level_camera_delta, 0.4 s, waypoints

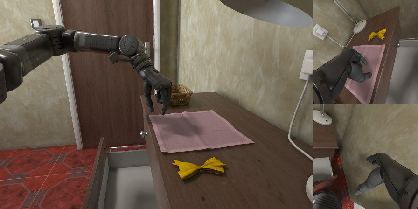R -251 -26 90, 0 100 0, 81 0 -59, 96, tips 15 -12 123, 21 106 124, 4 106 125, -13 107 122, -28 104 102. L 1 210 562, 3 100 -2, -81 4 59, 17, tips 15 -24 125, 15 -69 126, 6 -43 74, -10 -40 66, -21 -39 59. Camera 1088, 0 32 95, 100 1 0

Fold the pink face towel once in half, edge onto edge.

R500500500500500500500 L491503580500444500499t500500500i500500500m500500500r500500499l500500500
